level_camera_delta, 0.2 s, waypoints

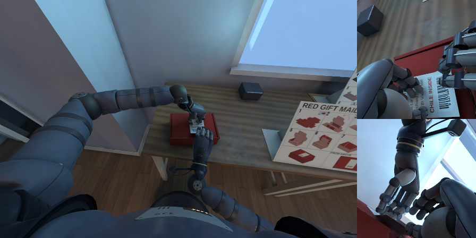R 105 485 301, 24 38 89, 2 -92 38, 11, tips 15 34 124, 21 60 125, 4 60 125, -12 61 121, -27 62 110. L 87 500 368, -6 100 -6, -92 -8 -38, 22, tips 15 -29 124, 21 -66 126, 4 -65 125, -13 -65 122, -27 -68 109. Base. Head 5 52. Camera 1390, 0 79 62, 100 0 0

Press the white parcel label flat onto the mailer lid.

R520498505487491503501t500500500i500500500m500500500r500500500l500500500 L500501500500500500501t500500500i500501500m499498501l500500500 B500500500
